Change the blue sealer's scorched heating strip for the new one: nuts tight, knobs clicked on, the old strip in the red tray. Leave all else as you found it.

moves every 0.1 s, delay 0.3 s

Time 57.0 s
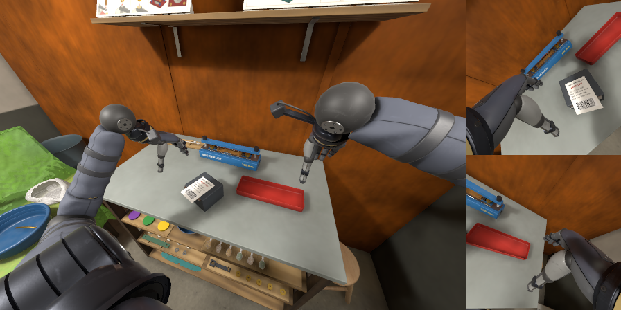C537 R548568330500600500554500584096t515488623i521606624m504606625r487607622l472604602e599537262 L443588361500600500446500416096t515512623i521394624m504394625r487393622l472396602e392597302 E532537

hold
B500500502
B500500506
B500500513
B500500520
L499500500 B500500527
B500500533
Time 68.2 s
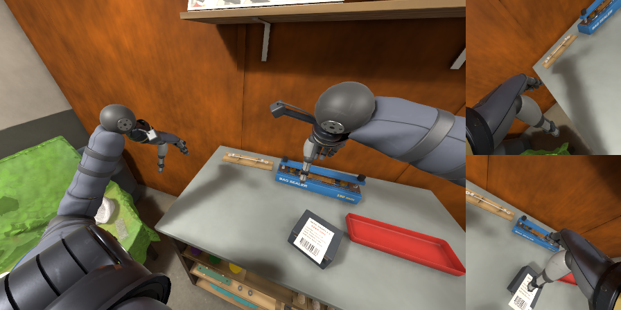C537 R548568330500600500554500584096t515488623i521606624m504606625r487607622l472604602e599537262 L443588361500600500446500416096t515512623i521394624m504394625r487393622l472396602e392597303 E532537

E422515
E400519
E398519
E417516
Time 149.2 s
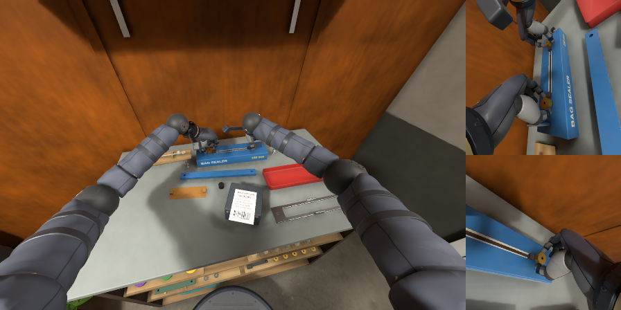C543 R522617395520598503511494599013t515527624i515566626m507543574r490540565l479539559e567577311 L470617387494598519416505446013t515473625i515433626m507457574r490460565l479461559e410589303 E500543

R501501498499469500500t500515495i502482494m500500497r500500497l501500497e530500493 L501500500499468500500t501489497i501508497m500500499r500499499l500500499
R502500497500457500500t501517495i503482494m500500497l501500497 L502500500499456500500t502482495i502514495m500500497r500500497l500500497
R502500498500453500500i503482494m500500497r500500497l501501497 L503500501500453500500t502485496i502513496l501500497
R502500498500454501500m500500497r500500497l501500497 L502499501501455500500t502485496i502515496m500500497r500500497
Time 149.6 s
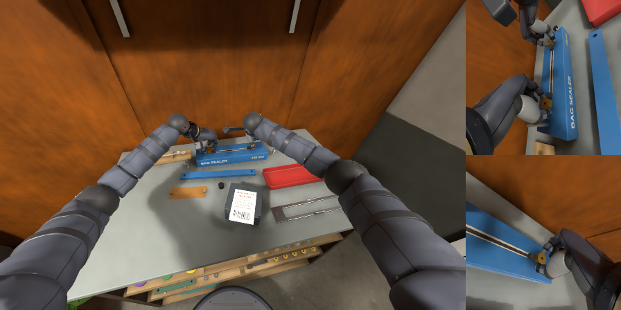C543 R522617395519598506490495599011t516528624i515565626m507543572r490540564l479539558e572577310 L470618387490598517429505429011t515472624i515434626m507457574r490460565l479461560e410590302 E500543

R502500498500458501500t500516495m500500497l500500498e514495497 L502499501501458500500t503483495i503516495m500500497r500500497l501499497
R502500499500460501500m500500497r500501497l500500498 L501499501500460501500t503481495i503518495m500500497r500500497
R503500499500461500500 L501499501499462501500m500500497r500500497l500500498
R502500500500461500500m500500497r500501497l500501498 L501500501500462501500m500500497r500499497l500500498
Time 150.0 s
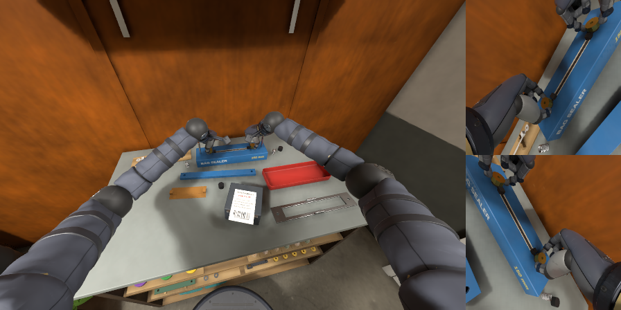C543 R521617395511598517431495572010t516529624i515565626m507544568r490540560l479539555e582576307 L470618387482598508488505401010t514471624i515435625m507457570r490460561l479461556e420592305 E500543

R501500500500471501500 L501500501500471501500i502518494m500500497l500500498e528490508
R501500500500487501500t500514496m500500498 Lt503483495i502517495
Rt499507498i501491498m500501500 Lt501492498i501508498
Rt499500500i500501500m500500501r500500501l500500501 Lt501500500i501500500m500500502r500501501l500500501
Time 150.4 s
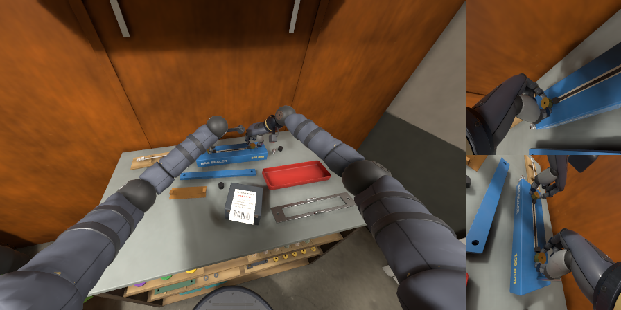C543 R522617395501598520404495528010t516529624i515565626m507544565r490541557l478540552e576575309 L470617387481598498539506408010t514471624i515435626m507456566r491459558l479460553e434589309 E500543

Rt500499500i500502500 Lt500502500i501499500m500500502
Rt500498500i500503500 Lt500503500i500498500
Rt500496500i500503500m500500501 Lt500504500i500497500
Ri500503500 Li500496500m500500502r500500502l500500502
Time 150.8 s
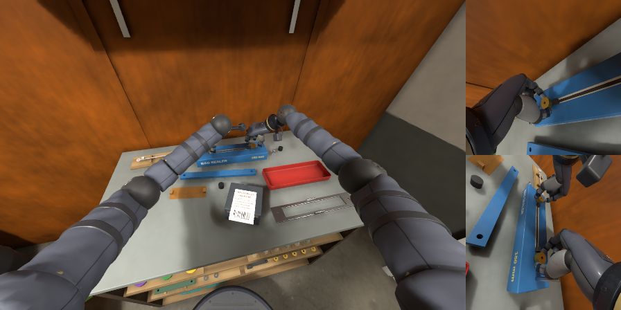C543 R522617395500598520404495526013t516528624i515567626m507544565r490541558l478540553e576575310 L470617387480598497540505409012t514472625i516433626m507457566r491460558l479460553e435589309 E500543

Rt500499500 Li500498500m500500505l500500503
Lt501501500m500500505r499499504l500500503
Ri500501500 Lm499500504r499499504l500500503
R499500499 Lm499500503
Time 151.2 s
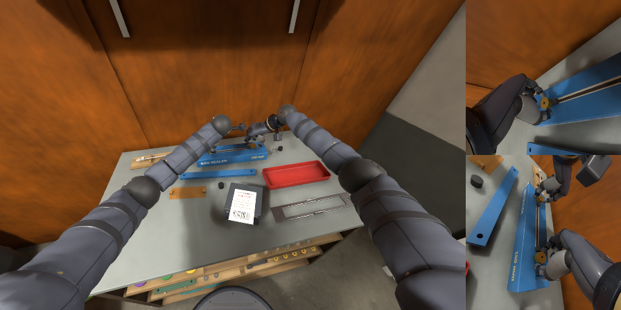C543 R522617395500598520404495526018t516524624i515570626m507544566r490541558l478540553e576575310 L470617387480598497540505409018t514476625i516429626m507457569r491460560l478460555e435589309 E500543

Lr500500502l500500502
R499500500 Lr500500502
Li499501499
Ll501501501
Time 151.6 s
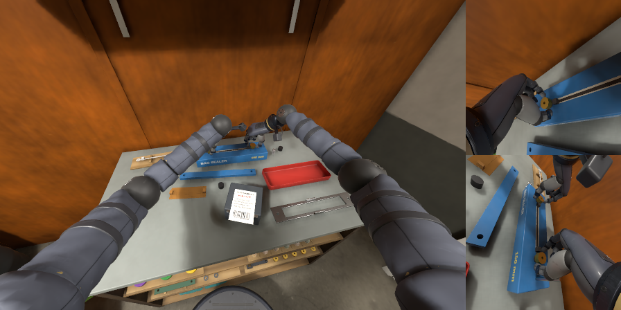C543 R522617395500598520404495526018t516525624i514571626m507544566r490541558l478540553e576575310 L470617387480598497540505409018t515476625i516429626m506457574r490460564l478460558e435589309 E500543

R500500500500504500500i501499500 L500500499500504500500
R500500500500518500500 L500500499500518500500
R499500499500532499500i500499500 L499500498500532499500
R497499499500538500500i500501500m500500502r500500502l500500501e512508493 L498499498500538499500
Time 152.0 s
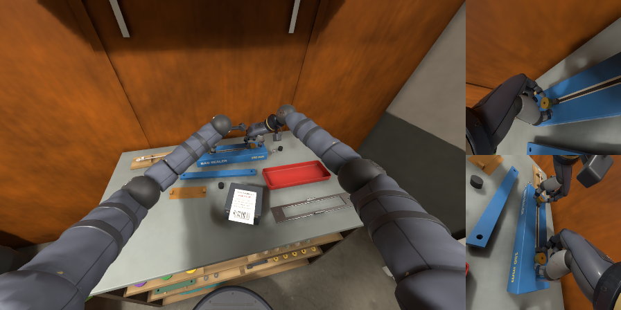C543 R521617395501598520404495528018t516525624i515571626m507544566r490541558l478540553e576575309 L470617387480598497538505408018t515476625i515430625m506457574r490460566l479461560e434589309 E500543

R497498500500541501500t499499500i500500499m500500505l500500502 L499499498500541500500
R498500501500543501500m499500506 L500500498500543500500
R499500502500545500500i500499500m499500505r500500502l500500502 L500500499500545499500
R499500502500547500500 L499500499500547499500
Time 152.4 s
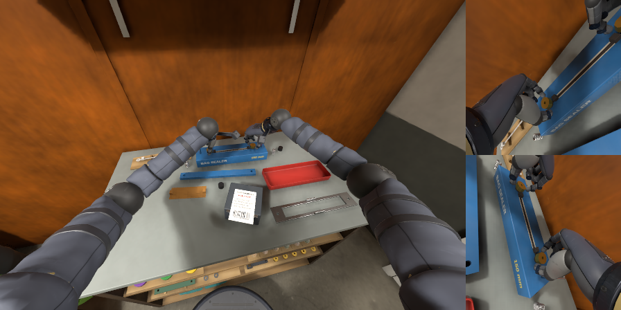C543 R521617395511598516431496573018t516525624i515571626m507544568r490541560l478540554e581577307 L470617387481598507486505401018t515476625i515430625m506457574r490460566l479461560e420592305 E500543

R498499502501547499500m500500502r500500502l500500502 L497500499500547499500
R499500501500540499500t500504500i500495500r500499505l501499504 L498499500500539499500t500494500i500504500
R500500500500522500500i500494500 L499498501501521499500
Rt500504500i500494500 L501499500t500494500i500504500
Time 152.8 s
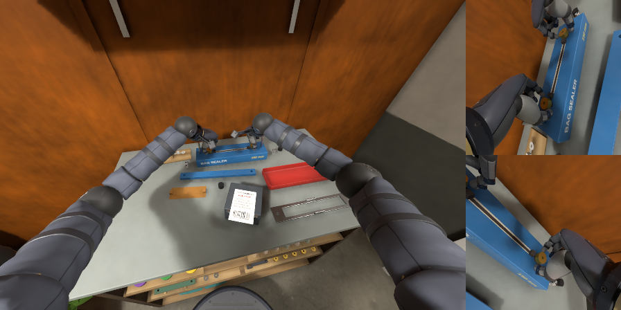C543 R521617395518598506492495600018t515524624i515570626m506543573r490541562l478540556e571578310 L470618387490598517427504432018t515476625i515430625m506457574r490460566l479461560e409590303 E500543

Rt500504500i500499499 Lt500498499i500502500
R501500499500492499500t499501500 L502500499499492500500t500491497i501508498m500500499r500500499l500500499
R501500499499474499500t500504499i501491498r500500499 L501500500499474500500t502484495i502514496m500500497r500500497l501500497
R502500498499460500500t500510497i501484496m500500497r500500497l500500497 L502500500500459500500t502482495i502516495
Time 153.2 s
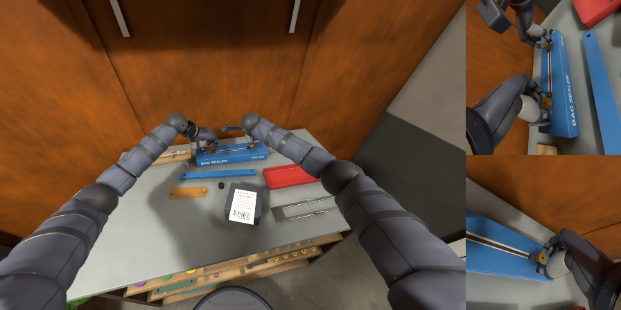C543 R521617395519598503511495599012t516528624i515567626m506543574r490540566l479539560e566577311 L470617387494598519415505447013t515473625i515432626m506457574r490460566l479461560e409588303 E500543

R503500498500454501500t500516495i502481495l501500497 L503499501500453500500i502516495m500500497r500500497l501500497
R503500498500453501500m500500497r500500497 L503499501500454500500t503483495m500500497r500500497l501500497
R503500499500456500500i503483495m500500497r500500497l501501498 L502499501501456500500m500500497
R503500500500459501500m500500497r500500497l500500498e508492499 L501499502500458500500t504483495m500500497r500500497l500500498e532497511
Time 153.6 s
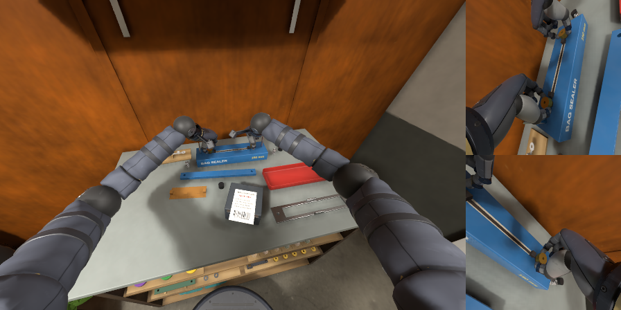C543 R521617395516598511461496592010t517529624i515564625m506544572r490540564l479539557e577578308 L470617387486598513453505412011t514471624i515434625m506457571r490460563l479461557e412591303 E500543

R504500500500459501500t499516495m500500497r500500497l500500498 L501499502500460501500
R504500501500459501500m500500497r500500497l500500498 L501499502500460501500t505483495m500500497r500499497l500499498
R502500501500469501500 L501499501500469501500
R501501501500485501500t497516495m500500497r500501498l500501498 L501499501500485501500m500500497l500499498
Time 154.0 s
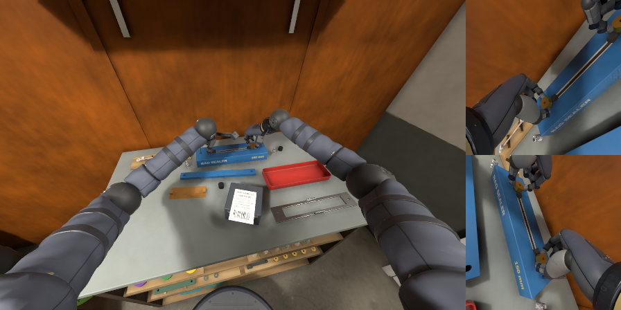C543 R521617395507598519414496552010t517529624i516563625m506544568r491540560l479540555e580576308 L470617387481598503513505401011t514471624i515434625m506457567r490460559l479461554e426591307 E500543

R500501501500496500500t497508498i501492498m500500499r500500499l500500499 Lt502491498i501508498m500500499l500500499
Rt499500500i501500500m500500501r500500501l500500501 Lt499500500i501500500m500500502r500501501l500501501
R500501500500509500500t499499500i501502500m500500502 L500500500499510500500t500502500i500499500m500500502
R500501500500524500500t498498500i500503500 L500500499499525500500t501503500i500498500r500500501
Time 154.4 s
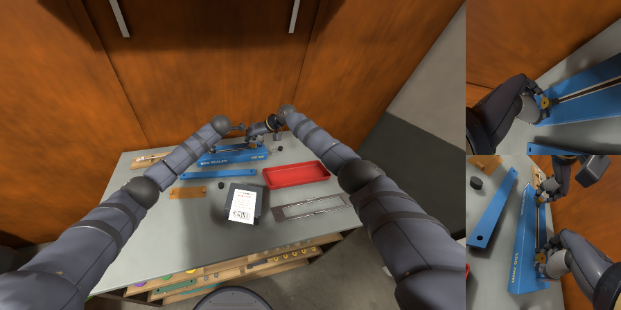C543 R521617395500598520404495526010t519528624i515564625m506544565r491540558l479540553e576575310 L470617387480598497541506409011t514471624i515434625m506457564r490459557l479460552e434589309 E500543

R499501500500535499500t499497500i500504500 L500500498500535500500
R498501501500539500500 L499500498500539500500t500501500e461503490
R498500501500540501500t500499500i500501500e500503499 L498500498500540500500t500502500m500500503r500500502l500500502
R498500501500542500500i500501500m500500501r500500501l500499501 L498500498500542499500t501502500m500500506r500500504
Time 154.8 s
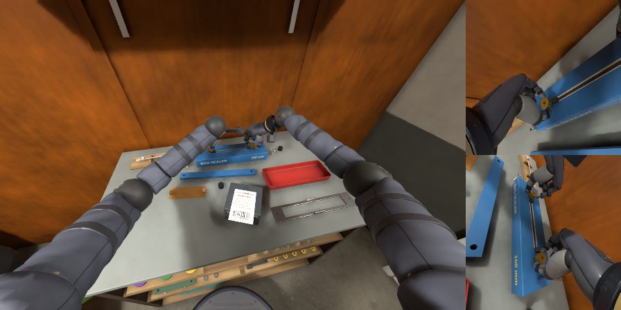C543 R521617395507598519416496554015t518526624i516568626m506544567r491540559l479540554e580576308 L470617387480598503511505401015t514474624i515431625m506457566r490460558l478461553e426591307 E500543

R498499501500546500500t498500500i499501500m500500504r500500503l500500502 L499501498500545499500m500500503l500499504
R498499502500547500500m500500505r500500504l500500503 L498500499500547499500m500500502r500500502l500500503
R498500502500546500500t497501500i499499500m500500505r499500504l501499504 L497500500500546500500t501499500m500499504r500500504l501500504
R500500501500534499500t498505500i500495500m500500504r499500504l501499504 L498499501500534499500t500495500i500504500
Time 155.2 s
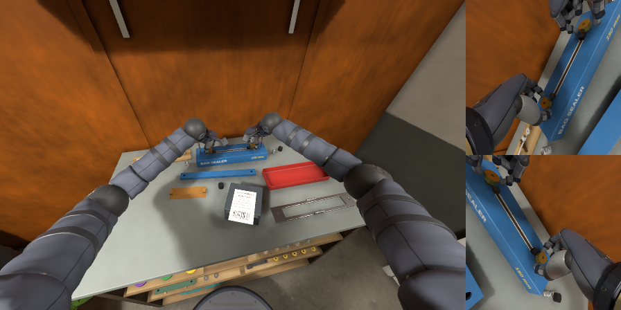C543 R521618395516598511464496593017t518524624i516569625m506544568r491540561l478540555e577578308 L470618387485598514450505414017t515476624i515431625m506457570r490460562l478461556e411590303 E500543

R500499500500516499500
Rt500505500i501494500l500500501 Lt500496500i500504500m500500501
R501500499t500501500i500498500 Lt500501500i500504500
R501500499500487500500t501507498i501491498m500500499r500501499l500500499 L501500499500488500500t500499500i499500500
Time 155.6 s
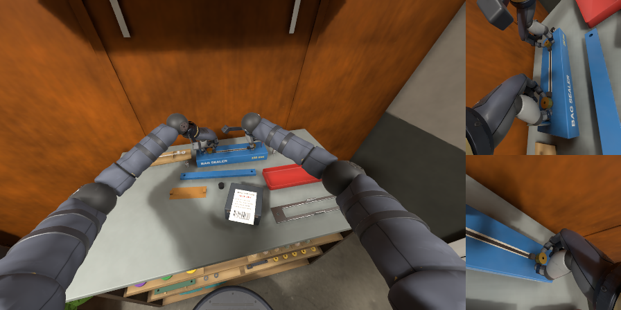C543 R521618395520598503511495599012t515528624i515567626m507543574r490540566l479539560e566577311 L470618387494598519416505446013t515473624i515433625m506456574r490460566l479461560e408587303 E500543

R501501498500468500500t501513496i502485495m500500497r500500497l501500497e531500494 L501500500500469500500t501492498i501506498m500500499r500500499l500500499
R501500497500456500500t501517495i503482494 L502500500500457500500t501486496i502512496m500500497r500500497l500500497
R502500497500453500500m500500497r500500497l501500497 L503499501500453500500t502483495i503517495
R501500498500454501500t500517495i502482494m500500497r500500497l501500497 L502499501500454500500m500500497r500500497l501500497
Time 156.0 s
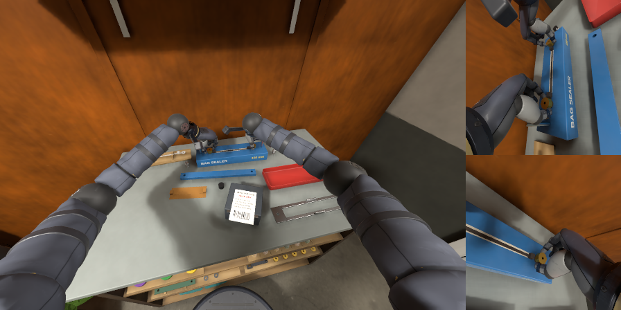C543 R521618395519598507489495599010t516529624i515565626m507543573r490540565l479539559e572577310 L470618387490598517429505430012t515472624i515434625m506456574r490460566l479461559e409588302 E500543

R501500499499457501500m500500497r500500497 L501499501500457500500m500500497r500500497
R502500499499460501500i503482494m500500497r500500497l500500498e503494501 L501499501500459501500m500500497l501500498
R502500500500461501500 L501499501500460501500t504484495i501515495m500500497r499500497l500500498
R501499500501462500500m500500497r500501497l500501498 L501499501500462500500
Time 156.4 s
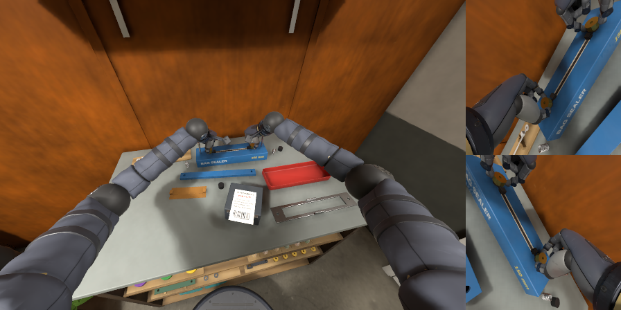C543 R521618395511598517430496571010t516530624i515565625m507544569r490540561l479539555e581577307 L470618387482598507488505401010t514471624i516435625m506456570r491460562l479461556e419591305 E500543

R500499500501473501500 L501499501500473500500m500500497r500499497l500500498
R500500500500488501500t500515495i502484495m500500498 Lt503486496i502514496
Rt499507498i501493498m499500500r500500501 Lt501494499i501506499m500500499r500500499
Rt499500500i500501500m500500502l500499501 Lt500501500i500499500m500500502r500501502l500500501
